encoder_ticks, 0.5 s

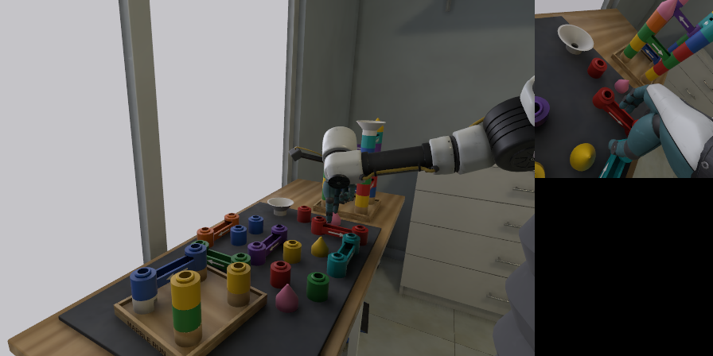R joints -7 43 81 6 -77 97, 307 -619 101, 1 0 -100, -7 -100 0, 56, tips 15 11 124, 24 82 125, 6 83 125, -10 40 66, -21 40 59. Torso joints 457. Base. Camera 291 176 410, 23 -94 -27, -97 -24 2
1969,2536,2965,2115,1169,3147,56,15,11,124,24,82,125,6,83,125,-10,40,66,-21,40,59,457,0,0,2048

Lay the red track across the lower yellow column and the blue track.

2030,2551,2820,2144,1179,3191,56,15,11,124,24,83,125,6,83,125,-10,40,66,-21,40,59,457,0,0,2048
